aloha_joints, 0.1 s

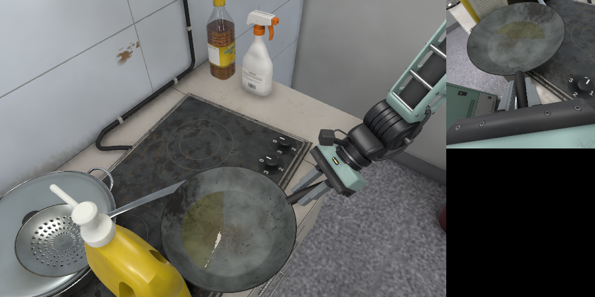R joints -15 40 23 134 105 29 5, 468 236 97, -16 69 -71, 97 23 0, 21. Torso joints 699. Camera 130 408 686, 64 -2 -77, -9 -99 -5
[-0.266, 0.698, 0.406, 2.346, 1.832, 0.500, 0.083, 0.19, 0.699]

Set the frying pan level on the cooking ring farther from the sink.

[-0.246, 0.682, 0.416, 2.354, 1.813, 0.526, 0.098, 0.00, 0.699]
